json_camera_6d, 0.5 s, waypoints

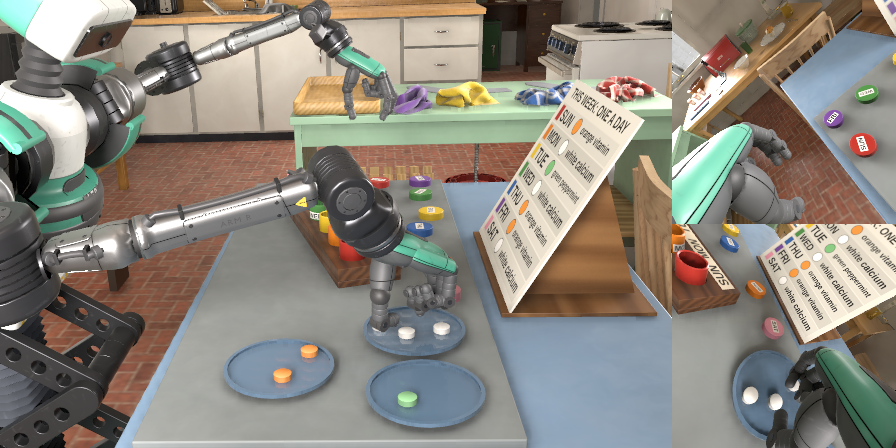R 83 115 864, 3 94 34, 79 -23 57, 16, tips 17 25 106, 17 69 108, 7 43 74, -10 40 66, -22 40 59. L 66 -227 1534, 3 94 34, -99 -2 12, 47, tips 15 -16 125, 24 -78 125, 6 -78 126, -10 -40 66, -22 -39 60. Base. Camera 434, -3 -94 -33
{"right": {"position": [0.083, 0.115, 0.864], "rotation": [-0.616, -0.249, 0.747, 0.787, -0.230, 0.572], "gripper": 0.016, "thumb": [0.017, 0.025, 0.106], "index": [0.017, 0.069, 0.108], "middle": [0.007, 0.043, 0.074], "ring": [-0.010, 0.040, 0.066], "little": [-0.022, 0.040, 0.059]}, "left": {"position": [0.066, -0.227, 1.534], "rotation": [-0.123, 0.338, -0.933, -0.992, -0.017, 0.124], "gripper": 0.047, "thumb": [0.015, -0.016, 0.125], "index": [0.024, -0.078, 0.125], "middle": [0.006, -0.078, 0.126], "ring": [-0.010, -0.040, 0.066], "little": [-0.022, -0.039, 0.060]}, "base": [0.000, 0.000, 0.000]}

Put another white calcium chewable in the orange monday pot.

{"right": {"position": [0.083, 0.129, 0.870], "rotation": [-0.615, -0.245, 0.749, 0.788, -0.230, 0.571], "gripper": 0.012, "thumb": [0.018, 0.029, 0.106], "index": [0.018, 0.065, 0.108], "middle": [0.007, 0.044, 0.074], "ring": [-0.010, 0.040, 0.065], "little": [-0.021, 0.040, 0.059]}, "left": {"position": [0.065, -0.227, 1.534], "rotation": [-0.123, 0.338, -0.933, -0.992, -0.016, 0.125], "gripper": 0.047, "thumb": [0.015, -0.015, 0.125], "index": [0.024, -0.078, 0.125], "middle": [0.006, -0.078, 0.126], "ring": [-0.010, -0.041, 0.065], "little": [-0.022, -0.039, 0.060]}, "base": [0.000, 0.000, 0.000]}
